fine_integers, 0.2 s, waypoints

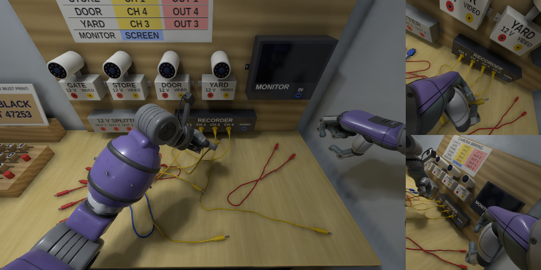R 482 -309 209, 36 18 -92, 82 40 40, 13, tips 17 27 107, 17 66 108, 6 44 74, -10 40 66. L 533 -34 135, -2 -82 -58, -75 -37 55, 1, tips 18 -33 107, 19 -54 109, 7 -45 63, -10 -43 56. Base. Head 0 43. Camera 177 0 515, 74 0 -68, 0 -100 0
48185,-30909,20863,15296,24378,5119,1274,1692,2734,10678,1727,6637,10789,638,4378,7405,-991,4030,6588,53296,-3350,13533,20239,-9153,4534,97,1779,-3332,10734,1859,-5389,10949,680,-4471,6262,-1022,-4312,5561,0,0,0,-12,7426

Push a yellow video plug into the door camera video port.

48182,-30929,20863,15296,24375,5116,1324,1684,2717,10681,1767,6685,10806,636,4382,7419,-990,4036,6585,55031,-1037,15573,20237,-6122,4436,58,1816,-3937,10416,2059,-4589,10449,679,-4450,6327,-1018,-4269,5599,-8,19,-4,-8,7424
